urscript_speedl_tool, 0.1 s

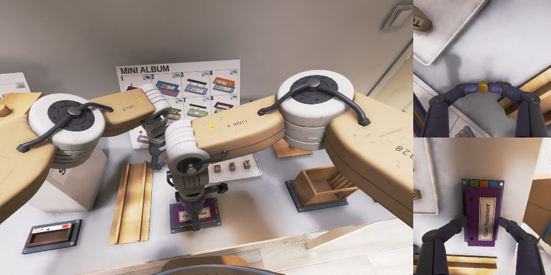R -35 566 184, -1 100 0, 15 0 -99, 54, tips 0 -35 146, 0 35 146. L -151 605 377, 0 100 0, -52 0 -85, 12, tips 0 16 130, 0 -12 130. Base. Camera 605, 0 77 63, 100 0 0

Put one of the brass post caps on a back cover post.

speedl(in_tool([0.002, -0.001, 0.010, 0.00, 0.00, 0.00]), a=5) # right
rq_move(175) # right
set_thumb([0.000, 0.000, 0.000]) # right
set_index([0.000, 0.000, 0.000]) # right
speedl(in_tool([0.000, 0.000, 0.000, 0.00, 0.00, 0.00]), a=5) # left
rq_move(255) # left
set_thumb([0.000, 0.000, 0.000]) # left
set_index([0.000, 0.000, 0.000]) # left
set_base([0.000, 0.000, 0.00])
